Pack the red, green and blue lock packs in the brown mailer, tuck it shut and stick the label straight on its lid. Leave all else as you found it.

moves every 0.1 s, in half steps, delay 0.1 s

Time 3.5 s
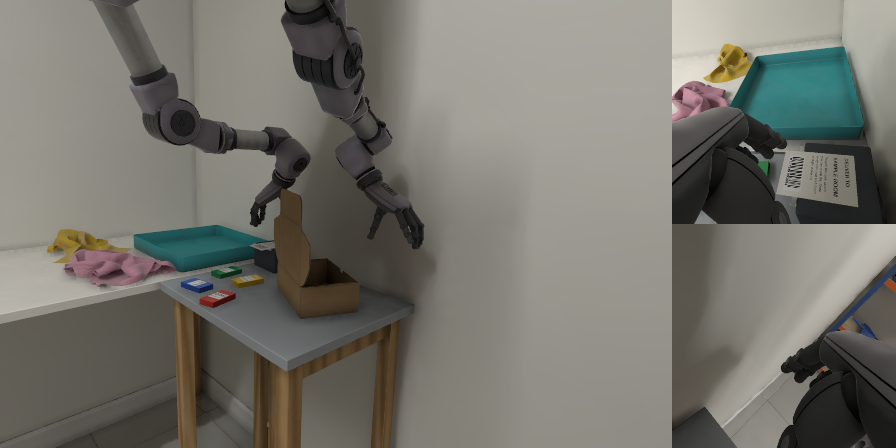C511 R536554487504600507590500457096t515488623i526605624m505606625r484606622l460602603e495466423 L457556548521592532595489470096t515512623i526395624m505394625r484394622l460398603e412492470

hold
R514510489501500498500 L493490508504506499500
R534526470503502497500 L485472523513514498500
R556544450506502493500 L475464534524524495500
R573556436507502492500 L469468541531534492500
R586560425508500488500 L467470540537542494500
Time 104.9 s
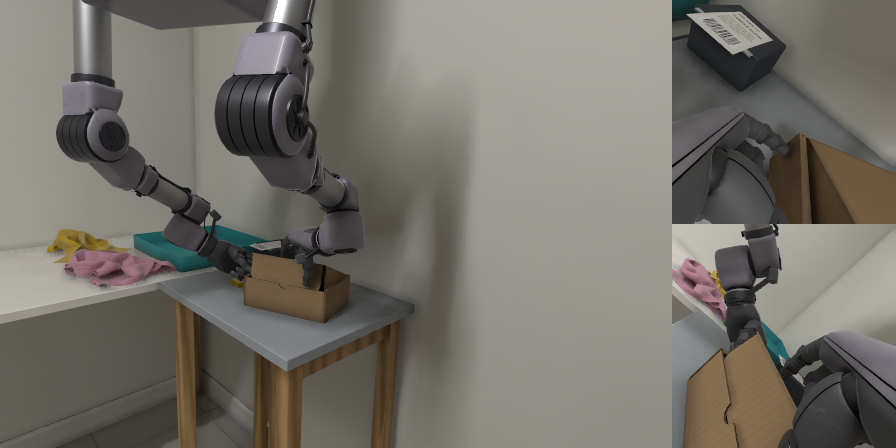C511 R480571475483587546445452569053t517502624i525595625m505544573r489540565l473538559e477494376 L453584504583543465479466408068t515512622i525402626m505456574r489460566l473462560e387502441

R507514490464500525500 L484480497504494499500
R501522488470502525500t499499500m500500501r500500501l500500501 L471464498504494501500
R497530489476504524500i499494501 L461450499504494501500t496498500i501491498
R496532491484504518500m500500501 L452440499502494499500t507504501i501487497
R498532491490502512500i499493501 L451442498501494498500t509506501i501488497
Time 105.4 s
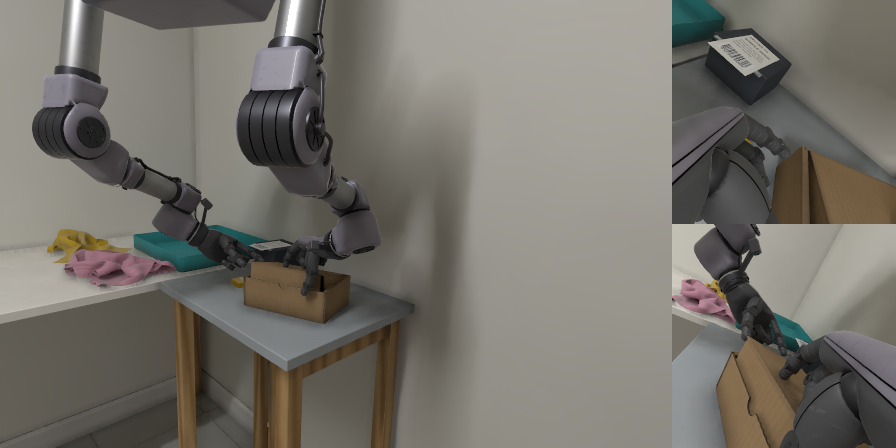C511 R480577471461590522458462582053t515501624i525595625m505543574r489540566l473538559e483497382 L445574504585544471485467407063t506507623i525401626m505456574r489460566l473462560e380500430

R498532493496500507500 L455450497t509505500
R499530496i499493501 L470462497501498498500t505502500
R501524498502500501500 L486480498
hold
R501492498
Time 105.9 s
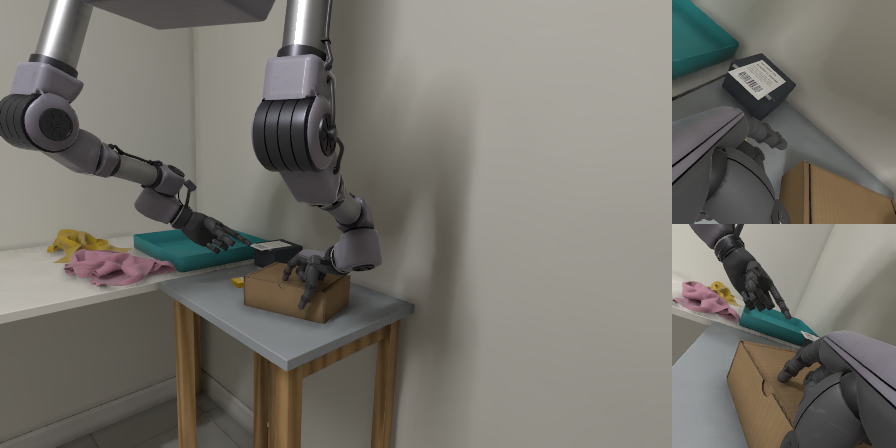C511 R479583470458588521459461582051t515501624i525591626m505543574r489540566l473538560e486499385 L438566504586544473487468406071t515512623i526396625m505456574r489460566l473462560e373497426

R502466494
R508440486i500500499
R517428476i500503499
R520432473i500504500
R517448478i500503500
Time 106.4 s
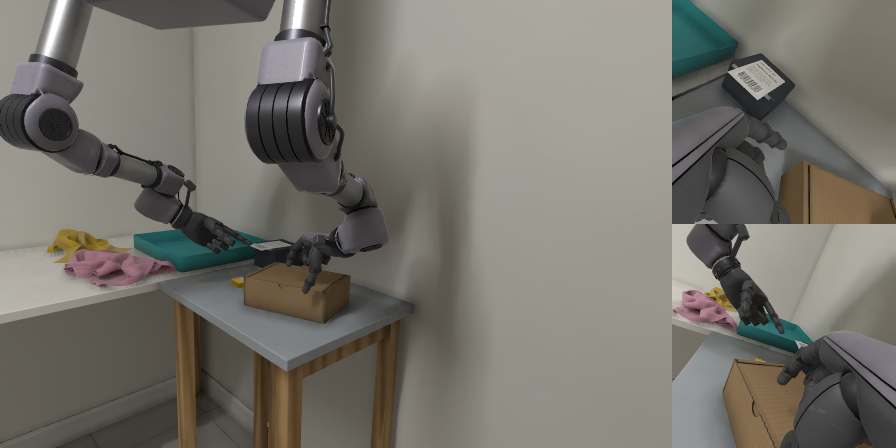C511 R482570466459589521459461582051t515501624i524589625m505543574r489540566l473538560e486495377 L438566504586543472486468406071t515512623i526395625m505456574r489460566l473462560e373497426

R510472488
hold
hold
hold
hold
hold
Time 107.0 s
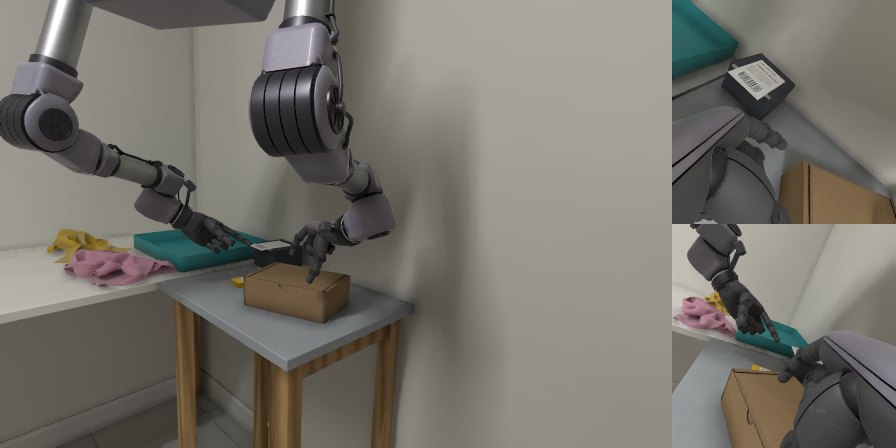C511 R484565464458588521459461582052t515501624i525591626m505543574r489540566l473538560e488493371 L438566504586543473486468406071t515512623i526395625m505456574r489460566l473462560e373497426

R499500502 L498502499
hold
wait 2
R491454502502498501500 L505492518522500509500t500498501i499506501
R482406503 L512482537546498515500t500494501i499509501
R484386499500500500500 L514476546555496520500t500491501i499511501
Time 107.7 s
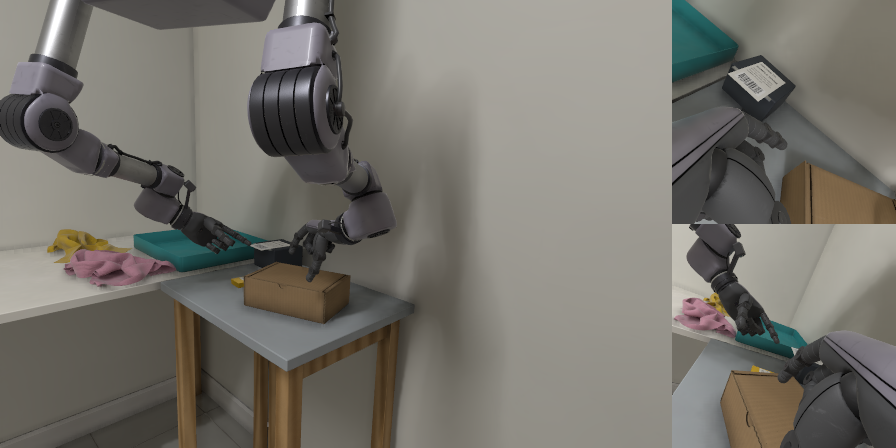C511 R483562465458588521459460582052t515501624i525591626m505543574r489540566l473538560e487492370 L438566505585547475487473405070t515512623i526397625m505456574r489460566l473462560e374497425

R487394496 L510478543552496521500t500490501i499511500
R492434498 L507486527532498513500t500489500i499511500
R498476499 Lt500489500i499511500
L499498502502498501500t500489500i499511500
R500500500 Lt500489500i499511500
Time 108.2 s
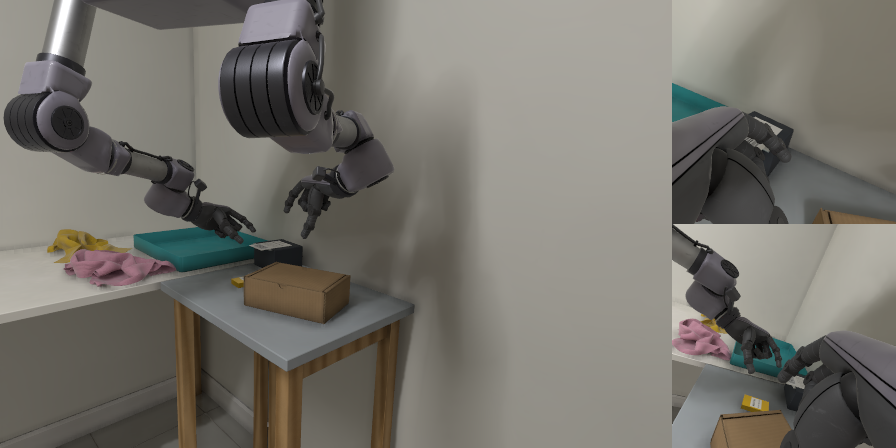C511 R480541464458588521459461582052t515501624i525591626m505543574r489540566l473538560e482488364 L440562515578563496490505401044t515495624i524416626m505456574r489460566l473462560e380497422

L501500498t500489500i499511500
Lt500490500i500505500
Lt500492500i500505500
Lt500496500i500501500
Lt500499500i499507499m500500499 B502496505
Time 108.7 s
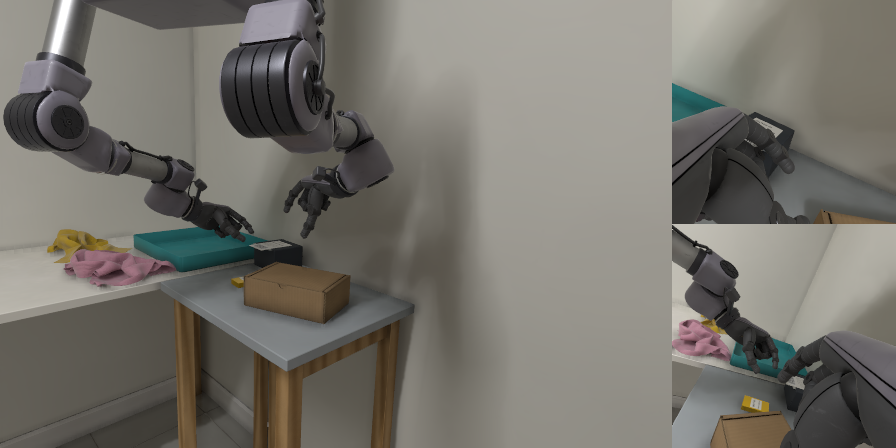C511 R480541464458588521459460582052t515501624i525591626m505543574r489540566l473538560e482488364 L440562514578563496491506401025t515481625i523428626m505456574r489460566l473462560e380497422

Li500502500m500501500 B507487519
Lt500497500m500500501 B514476536
Lt500496499i500502499m500500501 B519470547
Lt500490498i499508498m500500498r500500498l500500498 B518472544
Lt499498500i500499500m500500499r500500501l500501500 B513480530
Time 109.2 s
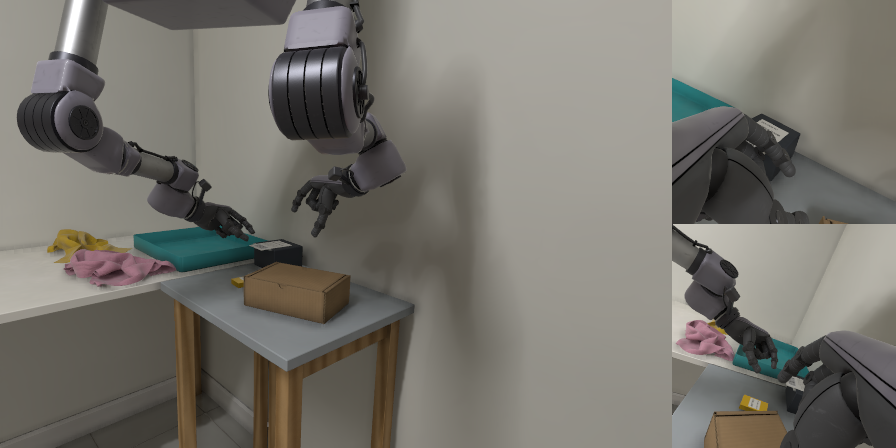C511 R486541470456588518452460578052t515501624i525591626m505543574r489540566l473538560e497488370 L441562516578563503500506400019t515478624i522432625m505457575r489460566l473462560e389497419

hold
Lt500503501m500500501l500500501
hold
hold
hold
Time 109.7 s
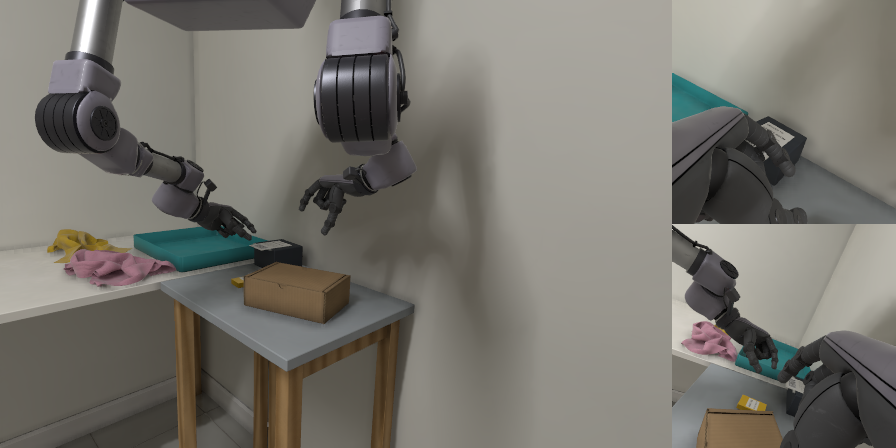C511 R489541473455588515448460575052t515501624i525591626m505543574r489540566l473538560e506488374 L442562517577563507505506400017t515476624i522431625m505457574r489460566l473462559e396497418

hold
R500502500 L500502500
R500514500e500514500 L500514500e500514500
R500530500e500530500 L500530500e500530500
R500544500e500542500 L500544500e499542502
R500552500e499544502 L500552500e498544506
